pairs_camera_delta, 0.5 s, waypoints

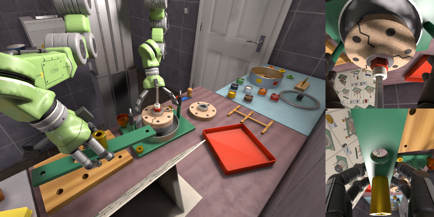R -160 112 428, 31 61 73, -56 -50 66, 26, tips 19 -22 145, 18 20 145, -18 27 146, -18 -26 146. L -26 -2 766, 13 97 22, 95 -18 27, 126, tips 18 91 135, 18 -91 135, -18 -91 135, -18 91 135. Base. Camera 590, 1 -80 -59

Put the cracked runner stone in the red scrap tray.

R: position x=+0 y=-4 z=-3 rotation rx=+0.0 ry=+0.1 rz=-0.1 grip=-15 thumb thumb_x=+0 thumb_y=+11 thumb_z=-4 index index_x=+2 index_y=-16 index_z=-6 middle middle_x=+1 middle_y=-31 middle_z=-13 ring ring_x=+1 ring_y=+29 ring_z=-13 | L: position x=+0 y=+13 z=+11 rotation rx=+0.1 ry=+0.3 rz=-0.4 thumb thumb_x=+0 thumb_y=-3 thumb_z=+3 index index_x=+0 index_y=+4 index_z=+3 middle middle_x=+0 middle_y=+4 middle_z=+4 ring ring_x=+0 ring_y=-4 ring_z=+3 | base forward=+0 left=+0 turn_left=+0.0
